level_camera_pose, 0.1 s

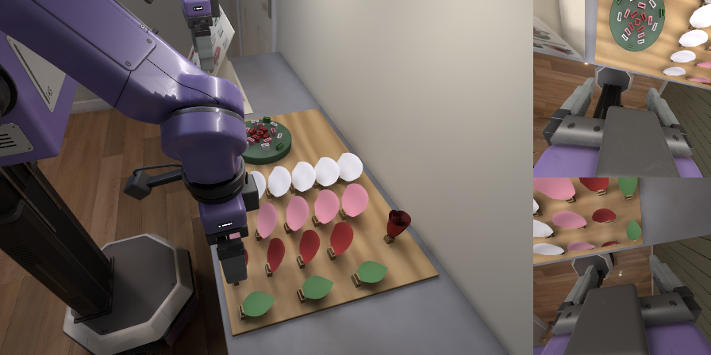R -59 374 241, 2 100 0, 26 0 -96, 94. L -146 279 670, 0 100 0, 30 0 -95, 94. Base. Camera 557, -1 71 71, 100 1 0
R485594310502600500526500404094 L464570418500600500530500405094 B500500500

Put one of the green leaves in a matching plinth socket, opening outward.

R485594310502600501526500404054 L463570418
